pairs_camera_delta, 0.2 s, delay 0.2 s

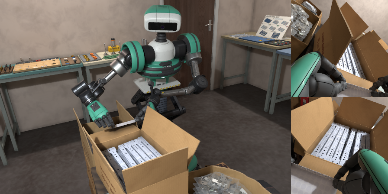R -153 130 1100, 43 76 48, 45 28 -85, 0, tips 16 42 124, 17 54 125, 6 44 71, -10 40 63, -21 40 57. L -40 110 1157, -79 46 -41, -59 -39 70, 0, tips 17 -43 124, 18 -52 126, 7 -45 63, -10 -43 56, -22 -42 51. Base. Camera 1483, -5 -92 -40

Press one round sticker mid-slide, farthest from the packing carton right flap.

R: position x=-4 y=-1 z=-2 grip=+1 thumb thumb_x=+0 thumb_y=+6 thumb_z=-2 index index_x=+1 index_y=-6 index_z=-2 middle middle_x=+0 middle_y=+0 middle_z=-4 ring ring_x=+0 ring_y=+0 ring_z=-4 little little_x=+0 little_y=+0 little_z=-3 | L: position x=+0 y=+0 z=+0 rotation rx=+0.0 ry=-0.1 rz=-0.1 thumb thumb_x=+4 thumb_y=-18 thumb_z=-7 index index_x=+1 index_y=+18 index_z=-8 middle middle_x=+0 middle_y=+0 middle_z=+0 ring ring_x=+0 ring_y=+1 ring_z=+1 little little_x=+1 little_y=+0 little_z=+1 | base forward=+0 left=+0 turn_left=+0.0
